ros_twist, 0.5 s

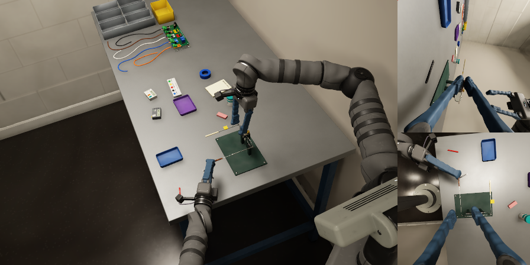R 570 -385 218, 8 14 -99, 86 -50 0, 40. L 630 -266 88, 41 -91 -1, -1 -1 100, 3. Camera 66 438 1288, 43 -51 -75, -83 -55 -10

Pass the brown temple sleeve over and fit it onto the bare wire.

right_twist: {linear: {x: 0.000, y: 0.000, z: 0.000}, angular: {x: 0.00, y: 0.00, z: 0.00}}
right_gripper: {position: 0.040}
left_twist: {linear: {x: -0.008, y: -0.010, z: 0.000}, angular: {x: 0.00, y: 0.00, z: 0.00}}
left_gripper: {position: 0.000}
